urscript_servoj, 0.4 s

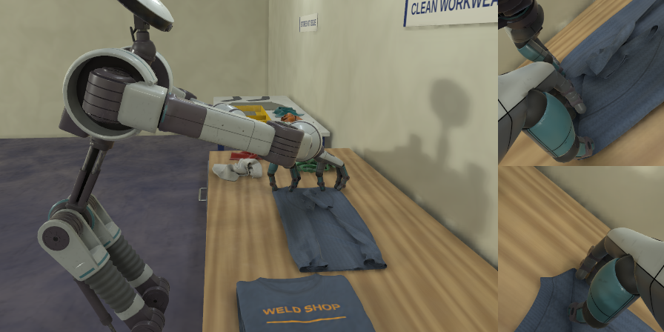R joints 96 -4 -94 68 36 -66 75, 788 304 823, 3 1 -100, 98 17 4, 42, tips 21 27 153, 30 89 154, 6 89 154. L joints 53 71 -53 124 34 -54 51, 593 310 824, 3 0 -100, -99 17 -3, 42, tips 21 -27 153, 30 -89 155, 6 -89 154. Torso joints 469. Base. Camera 340 -1344 1417, 7 96 -29, 100 -7 0
servoj([1.6744, -0.0644, -1.6387, 1.1822, 0.6288, -1.1524, 1.3072]) # right
rq_move(166) # right
set_thumb([0.021, 0.027, 0.153]) # right
set_index([0.030, 0.089, 0.154]) # right
set_middle([0.006, 0.089, 0.154]) # right
servoj([0.9229, 1.2474, -0.9244, 2.1720, 0.5898, -0.9392, 0.8909]) # left
rq_move(164) # left
set_thumb([0.021, -0.027, 0.153]) # left
set_index([0.030, -0.089, 0.155]) # left
set_middle([0.006, -0.089, 0.154]) # left
set_torso([0.469])
set_base([0.000, 0.000, 0.0000])

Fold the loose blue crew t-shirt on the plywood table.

servoj([1.6721, -0.0623, -1.6396, 1.1876, 0.6261, -1.1554, 1.3103]) # right
rq_move(184) # right
set_thumb([0.021, 0.032, 0.153]) # right
set_index([0.030, 0.082, 0.155]) # right
set_middle([0.006, 0.083, 0.155]) # right
servoj([0.9207, 1.2403, -0.9252, 2.1629, 0.5813, -0.9327, 0.8909]) # left
rq_move(179) # left
set_thumb([0.022, -0.031, 0.153]) # left
set_index([0.030, -0.084, 0.155]) # left
set_middle([0.006, -0.084, 0.154]) # left
